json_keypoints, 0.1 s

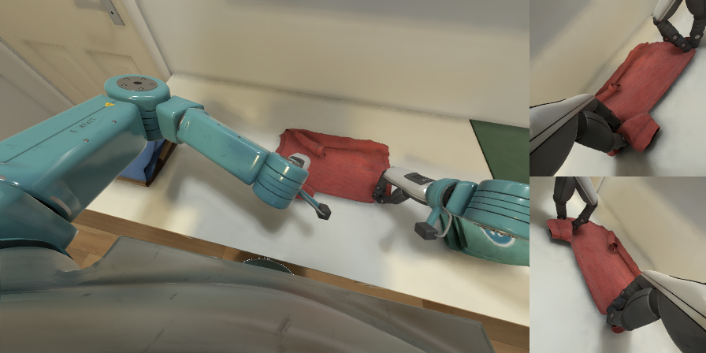R 411 -245 16, 0 0 -100, 90 44 0, 0, tips 14 37 125, 22 47 125, 3 46 124. L 404 -20 16, 1 0 -100, -98 21 -1, 0, tips 16 -38 125, 21 -52 126, 7 -51 125. Base. Head 12 62. Camera 178 13 452, 46 10 -88, 21 -98 0
{"right": {"points": [411.4, -244.3, 135.6, 402.3, -249.0, 15.6, 420.3, -240.3, 15.6], "thumb": [13.9, 37.1, 125.1], "index": [21.7, 47.3, 124.7], "middle": [2.7, 45.7, 123.7]}, "left": {"points": [402.6, -20.2, 135.9, 393.7, -18.2, 15.8, 413.3, -22.3, 16.0], "thumb": [15.5, -38.2, 125.3], "index": [21.2, -52.4, 125.7], "middle": [6.6, -50.6, 125.4]}, "base": [0.0, 0.0, 0.000], "head": [0.210, 1.082]}

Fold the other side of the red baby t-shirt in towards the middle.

{"right": {"points": [411.7, -244.3, 135.2, 402.6, -249.1, 15.2, 420.6, -240.4, 15.2], "thumb": [19.9, 75.1, 107.1], "index": [17.5, 24.7, 112.4], "middle": [4.8, 37.5, 119.6]}, "left": {"points": [402.7, -21.1, 135.9, 392.6, -18.3, 16.0, 412.2, -22.4, 15.9], "thumb": [19.5, -75.1, 106.6], "index": [19.0, -29.7, 114.0], "middle": [4.9, -38.0, 118.5]}, "base": [0.0, -0.1, 0.000]}
